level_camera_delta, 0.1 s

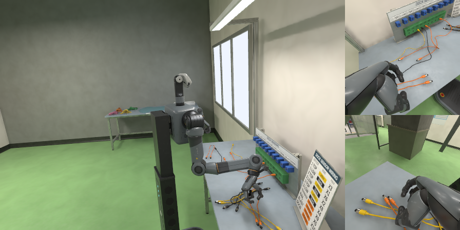R 391 751 1044, 29 89 -36, -95 21 -23, 12, tips 18 26 108, 26 66 109, 6 43 75, -13 40 67. L 251 647 1993, -34 90 -27, -94 -32 11, 12, tips 17 -26 107, 26 -66 109, 6 -44 75, -13 -41 67. Base. Camera 849, -2 22 98, 100 9 0

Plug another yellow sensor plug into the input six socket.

R499499501500500500501t500499500i500500500m500500499r500501500 L499500500500500500501t500501500i500500500m500500500r500500499 B500500474
